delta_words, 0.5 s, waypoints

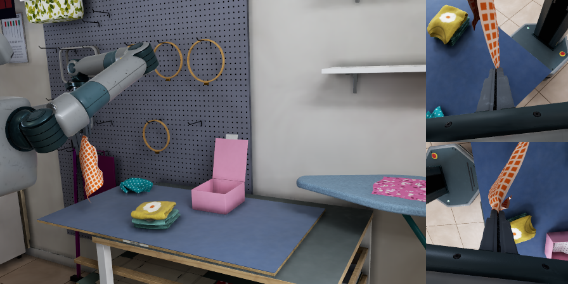R -522 273 1675, 5 100 -8, 69 2 72, 2. L -620 398 1845, 29 77 -58, -90 1 -43, 1. Base. Camera 657, -1 20 98, 100 4 0

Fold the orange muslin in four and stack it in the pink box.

R left 44 down 22 near 10 tipnear 1 cw 20 tipright 1 close 2 L right 4 up 8 away 16 tipaway 10 cw 14 tipleft 3 close 1 B500500500
